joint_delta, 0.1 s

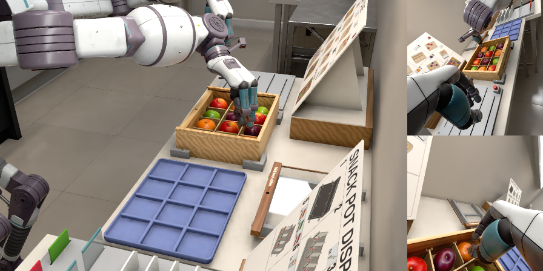R joints 138 3 -108 71 56 -100 113, 929 54 899, 21 -22 -95, 64 -70 30, 3, tips 21 41 153, 24 75 155, 9 55 93. L joints 98 69 -40 96 96 -79 -22, 745 436 960, 0 0 -100, -71 71 0, 16, tips 22 -40 153, 34 -76 155, 9 -76 154. Torso joints 271. Base. Camera 1154 -966 1459, -27 82 -50, 95 31 -1

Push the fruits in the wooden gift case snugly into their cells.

R501497489499504503504499t501500500i500501499m500500500 L499500500501500501500500t500500500i500500500m500499500 T501 B500500500
